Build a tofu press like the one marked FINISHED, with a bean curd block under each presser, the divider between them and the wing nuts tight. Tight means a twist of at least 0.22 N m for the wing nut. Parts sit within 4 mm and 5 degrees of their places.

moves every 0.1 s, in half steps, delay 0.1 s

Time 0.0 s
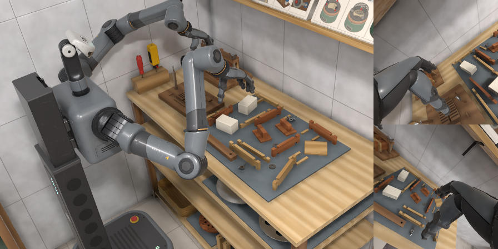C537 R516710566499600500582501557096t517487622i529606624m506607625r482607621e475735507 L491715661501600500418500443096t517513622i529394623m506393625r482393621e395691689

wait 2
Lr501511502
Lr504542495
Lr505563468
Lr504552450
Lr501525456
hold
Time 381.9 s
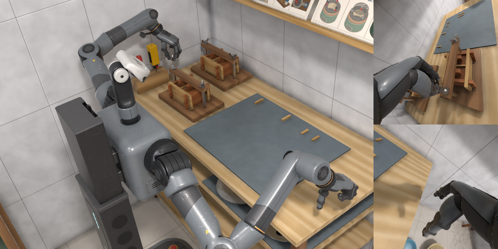C537 R585762480499600501593501536090t516492623i528597626m506601625r487541567e495758434 L453738705498600503403498524010t516467624i525441625m506440625r487457558e376696645

L497516501m500504499r500501501
hold
L500502500m500503499
Lr500500501
hold
hold
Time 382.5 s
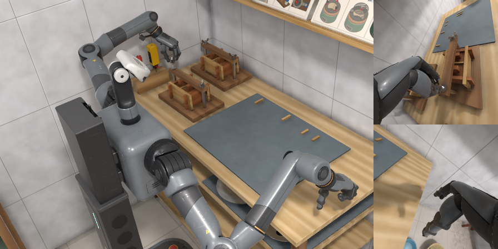C537 R585762480499600501593501536090t516492623i528597626m506601625r487541567e495758434 L453741706499600503403498524010t517467624i525441625m506440625r487458560e376697646

L500502500
L500502500500502500500
L500506500501504498500
L500508500502504496500
L497510501502504496500
L497508501
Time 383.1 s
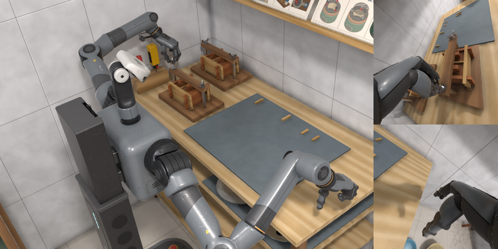C537 R585762480499600501593501536090t516492623i528597626m506601625r487541567e495758434 L453742706500600504404499526010t517467624i525441625m506440625r487458560e376697646

L500506500501502498500
L500504500
L500504500
hold
hold
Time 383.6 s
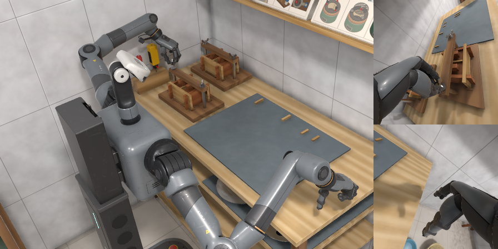C537 R585762480499600501593501536090t516492623i528597626m506601625r487541567e495758434 L453744706502600505404500528010t517467624i525441625m506440625r487458560e375697645

hold
Lt500494499m500504498
hold
hold
L500502500
L500504500499502502500
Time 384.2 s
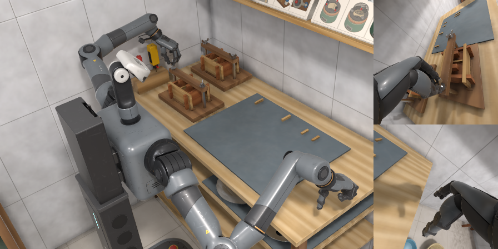C537 R585762480499600501593501536090t516492623i528597626m506601625r487541567e495758434 L453744706502600505404500528010t516468624i525441625m506441625r487458560e375697646

L498506499
L500508500
L500512500
L500514500
L500514500
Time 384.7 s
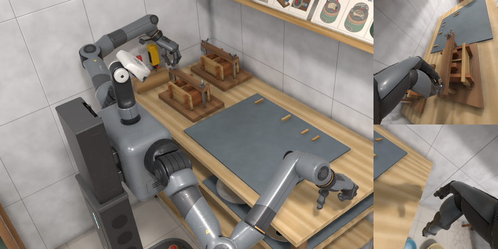C537 R585762480499600501593501536090t516492623i528597626m506601625r487541567e495757434 L453746706501600504404500529010t516468625i524442625m506441624r487458560e376698646

R500500500 L500514500t500491497i500502499
L500514500r500500499
Lt501490497
L500512500
Lr500500499
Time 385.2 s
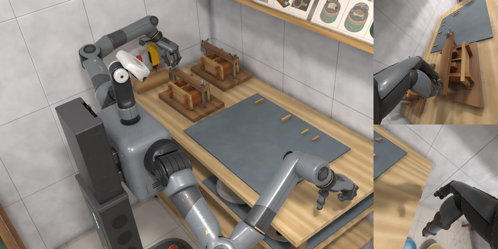C537 R585762479499600501593501536090t516492623i528597626m506601625r487541567e495758434 L453747706501600505404500529010t516468624i524442624m506442624r487458559e376698646

hold
hold
L500506500
L500500500
L502492501
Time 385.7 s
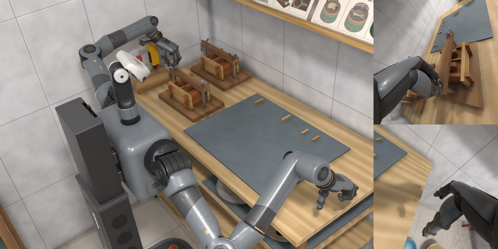C537 R585762480499600501593501536090t516492623i528597626m506601625r487541567e495758434 L453747706501600505404500529010t516468624i524442624m506441624r487458558e376698646

L502482501
L500474500
L500474500
L500480500
L502488501
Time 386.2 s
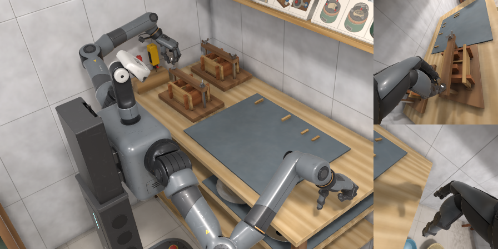C537 R585762480499600501593501536090t516492623i528597626m506601625r487541567e495758434 L453743706501600504404500529010t516467624i525441625m506440625r487458558e376697646

hold
L500498500
hold
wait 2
L499502497
L499502497501500503500
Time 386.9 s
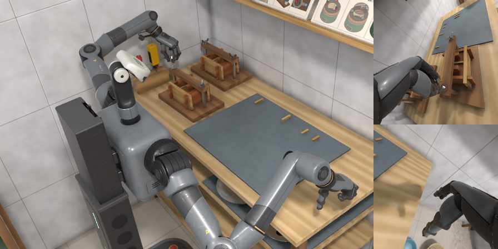C537 R585762480499600501593501536090t516492623i528597626m506601625r487541567e495758434 L453741706501600504404500529010t516467624i525441625m506440625r487458558e376697646

L499506497505502504500
L500508496505502504500
L497512497505500504500
L498512499505500504500
L498508499
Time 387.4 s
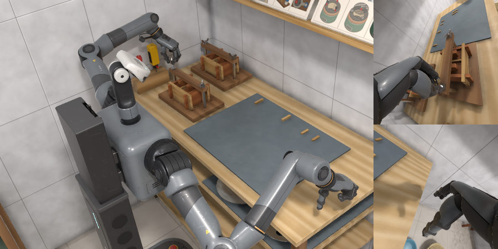C537 R585762480499600501593501536090t516492623i528597626m506601625r487541567e495758434 L452743706497600508405495529010t516467624i525441625m506440625r487458558e375697645

L500506500
hold
hold
hold
L501500498502502501500
L501500498501502503500
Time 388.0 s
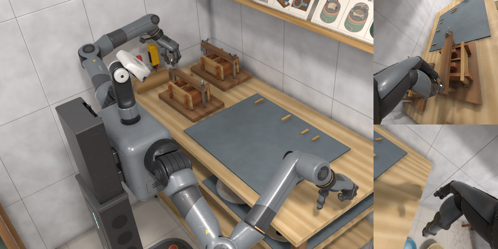C537 R585762480499600501593501536090t516492623i528597626m506601625r487541567e495758434 L452744706496600508405494529010t516467624i525441625m506440625r487458558e375697645

L500502500501502503500
L502504501503504503500
L503504499502504505500
L503502499502502505500
L500502500503502503500
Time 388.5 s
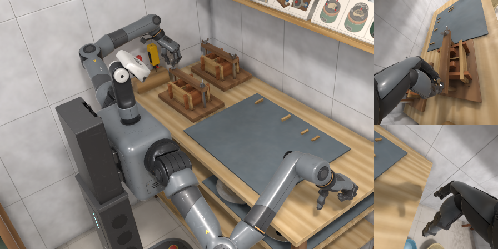C537 R585762480499600501593501536090t516492623i528597626m506601625r487541567e495758434 L453745706494599510406491532010t516467624i525441625m506440625r487458558e376697646

L500502500
hold
hold
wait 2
L500500500501500503500
hold
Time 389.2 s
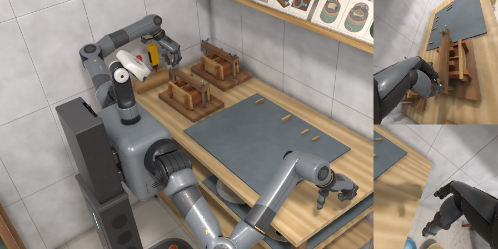C537 R585762480499600501593501536090t516492623i528597626m506601625r487541567e495758434 L453746706492599512406488533010t516467624i525441625m506440625r487458558e376698646

L500502500502500501500
L500506500
L500510500502498501500
L500512500
L498512499
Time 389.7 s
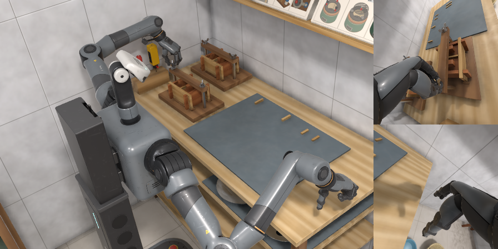C537 R585762480499600501593501536090t516492623i528597626m506601625r487541567e495758434 L453747706491599513406487532010t516467624i525441625m506441624r487458558e376698646

L500514500
L500516500
hold
hold
L500510500
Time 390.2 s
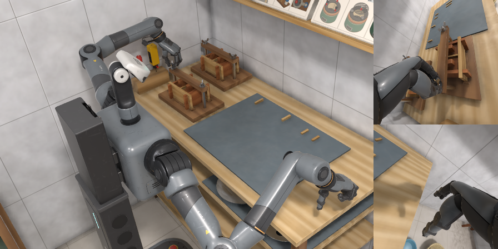C537 R585762480499600501593501536090t516492623i528597626m506601625r487541567e495758434 L453748706491599514406487531009t516468624i524442624m506441624r487458558e376698646

hold
hold
Lt500495499i500501500m500502500
Lt499500500i500500501m500501500
Lt500501500i500499500m500499500
Lt500503500i500498500m500498500
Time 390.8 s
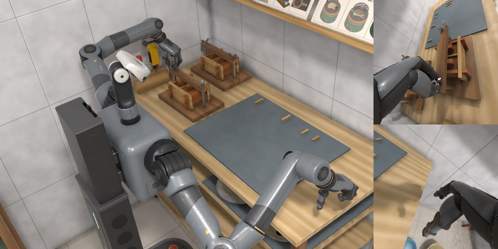C537 R585762480499600501593501536090t516492623i528597626m506601625r487541567e495758434 L453749706491599513406487532008t516467624i524443625m506441624r487458558e376698646

Lt500504500i500496500m500497500
Lt500504500i500495500m500496500
Lt501508500i501487500m500491500r500501503
Lt501511500i502481500m500486500r500501505
Lt501513500i502478500m500485500r500501506
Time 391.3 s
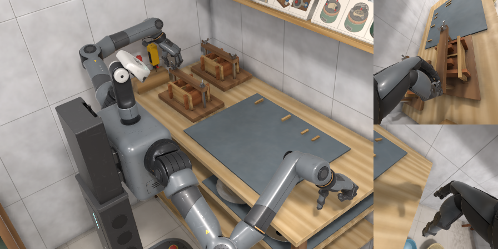C537 R585762480499600501593501536090t516492623i528597626m506601625r487541567e495758434 L453749706491599513406487532023t517474624i525435624m506434624r487459560e376698646

Li501489500m500488500r500501505
Lm500495500
Li500499501r500500502
Li500500501
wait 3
L499502502498500499500
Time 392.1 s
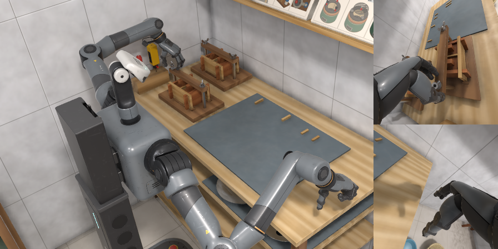C537 R585762480499600501593501536090t516492623i528597626m506601625r487541567e495758434 L453749706491599513406487532048t517486624i526421625m506421624r487460566e376698646

L499500502497500497500
L501496503493500495500
L502492505489500491500
L505492504487500488500
L505494504487498488500
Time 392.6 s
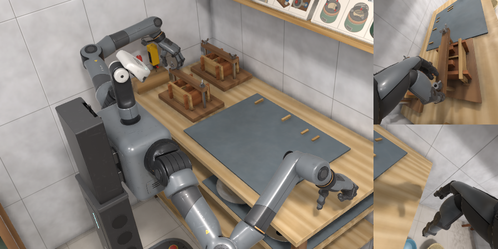C537 R585762480499600501593501536090t516492623i528597626m506601625r487541567e495758434 L453748706495600508406493532048t517486624i527421625m506421624r487460566e377699647

L514494512489490491500e517500507
L531496530495476496500
L546498531501466498500
L550504516500462500500
L545502497502460501500
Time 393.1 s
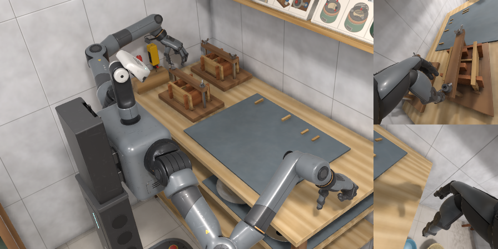C537 R585762480499600501593501536090t516492623i528597626m506601625r487541567e495758434 L460747711501600501402501517048t517486624i527421625m506421624r487460566e382700649

L534500481502460501500
L518498471503462499500
L501498466501462498500t501496499
L482500469501462498500
L466502478500460500500t504497500
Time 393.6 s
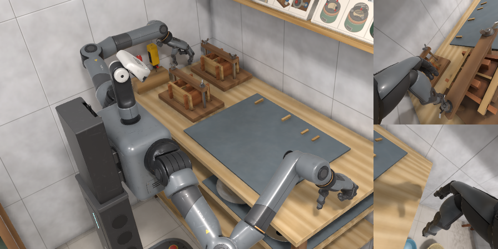C537 R585762480499600500593501536090t516492623i528597626m506601625r487541567e495758434 L466747707501600501402501481049t514486623i527421625m506421624r487460566e375697645

L455502495500460500500
L450502516500462500500t502503501
R498498504 L456502534502462501500t500505501
R500500504 L470502548502462501500t499505500
L490502550500466500500t497505500
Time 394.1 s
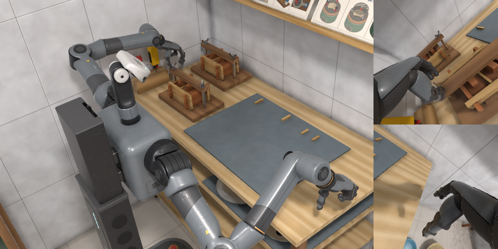C537 R585762480499600501593501536090t516492623i528597626m506601625r487541567e495758434 L456747708500600502415501447045t520483624i527421625m506421624r487460566e367693638

L512502546500474500500
R500500500 L528500533502484501500t497500500
R499500497 L542500515
L543500494t498496500
L538500476t500495500
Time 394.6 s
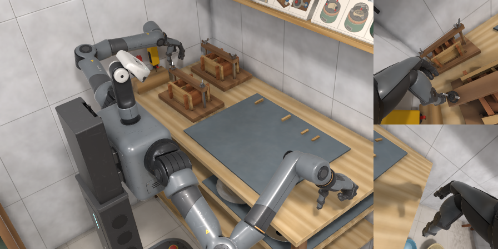C537 R585762480499600501593501536090t516492623i528597626m506601625r487541567e495758434 L459748718500600502428501430053t516490624i527421625m506421624r487460566e372696643

L526500463t501494500
L510500454t504495500
L490500455t505497500
L472500463t506500500
L459502483
